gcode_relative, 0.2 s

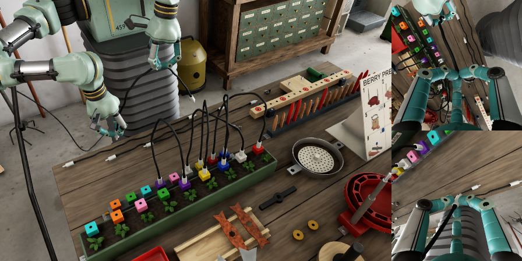R 434 -208 180, 3 15 -99, -85 -51 -10, 11, tips 0 -14 145, 11 6 145, -13 7 145. L 434 -41 354, 0 -20 -98, -100 -10 2, 1, tips 0 14 133, 5 -2 133, -6 -3 133. Base. Camera 1109 -311 802, -62 36 -70, 50 86 0

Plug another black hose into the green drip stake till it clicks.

T1 G91 G1 X0.0 Y0.0 Z0.0 A0.0 B0.0 C0.0 S12.8
T1 M100 (thumb) 0.0 19.5 -13.0
T1 M100 (index) -22.1 -12.6 -20.2
T1 M100 (middle) 22.8 -13.2 -20.1
T2 G91 G1 X0.0 Y0.0 Z0.0 A0.0 B0.0 C0.0 S0.0
